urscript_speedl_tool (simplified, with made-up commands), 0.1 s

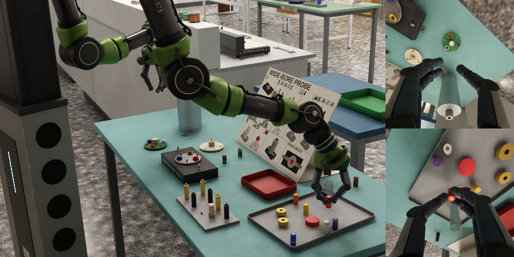R 335 686 1285, 0 100 0, -96 0 28, 3, tips 0 -11 145, 12 10 147, -12 9 146. L -162 523 1876, 0 100 0, -80 0 60, 25, tips 0 22 146, 12 -20 147, -12 -20 147. Base. Camera 1511, -2 34 94, 100 5 0

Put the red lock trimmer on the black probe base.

right: speedl(in_tool([-0.111, 0.207, -0.026, 0.00, 0.00, 0.00]), a=5)
right: rq_move(255)
right: set_thumb([0.000, 0.017, -0.009])
right: set_index([0.000, -0.015, -0.009])
right: set_middle([0.000, 0.000, 0.000])
left: speedl(in_tool([0.000, 0.000, 0.000, 0.00, 0.00, 0.00]), a=5)
left: rq_move(205)
left: set_thumb([0.000, 0.000, 0.000])
left: set_index([0.000, 0.000, 0.000])
left: set_middle([0.000, 0.000, 0.000])
set_base([0.000, 0.000, 0.00])
